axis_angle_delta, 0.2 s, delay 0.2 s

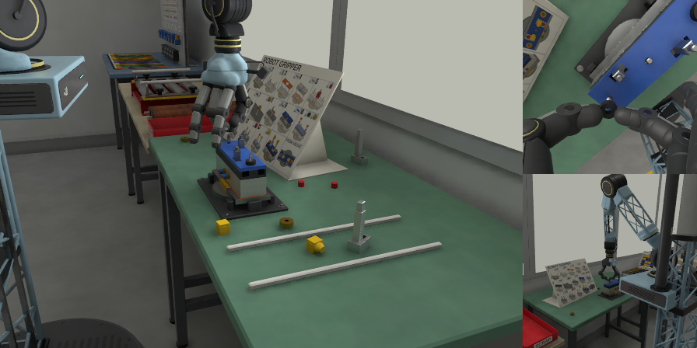R 515 -2 144, 0 0 -100, -66 -75 0, 13, tips 0 -21 158, 30 95 176, 0 15 160, -30 95 176. Base. Camera 371 -1009 423, 20 91 -36, 98 -21 1

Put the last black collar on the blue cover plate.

position: -0.2 0.0 -0.2; rotation: 0.69 -0.13 -0.72 0.3; gripper: 0.0; thumb: 0.0 0.5 -0.3; index: 0.0 0.0 0.0; middle: 0.0 -0.8 -0.4; ring: 0.0 0.0 0.0
base: 0.0 0.0 0.0
